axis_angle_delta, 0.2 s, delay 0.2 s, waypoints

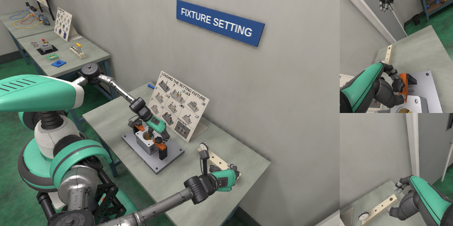R 436 -526 288, 59 49 -64, 64 -77 1, 44, tips 15 17 124, 24 76 125, 7 77 125, -10 40 66, -21 39 59. L 412 -165 154, 0 0 -100, -45 90 0, 49, tips 15 -15 124, 24 -79 126, 6 -79 125, -10 -40 66, -21 -39 59. Base. Camera 8 -691 963, 50 53 -68, 73 -68 0

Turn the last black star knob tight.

right position: 0.0 0.0 0.0; gripper: 4.5; thumb: 0.0 0.1 0.0; index: 0.0 0.0 0.0; middle: 0.0 0.0 0.0; ring: 0.0 0.0 0.0; little: 0.0 0.0 0.0
left position: 0.1 -0.1 0.0; rotation: 0.00 0.00 1.00 48.1; gripper: 4.9; thumb: 0.0 0.1 0.0; index: 0.0 0.0 0.0; middle: 0.0 0.0 0.1; ring: 0.0 0.0 0.0; little: 0.0 0.0 0.0
base: 0.0 0.0 0.0
